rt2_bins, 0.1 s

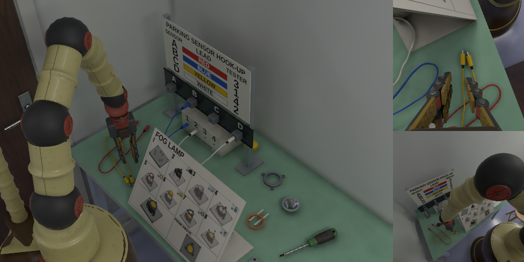R 412 297 87, 2 -6 -100, -93 36 -4, 26. Camera -228 -933 1496, 44 57 -69, 77 -64 -4

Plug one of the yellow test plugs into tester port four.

0 128 128 120 126 131 127 204
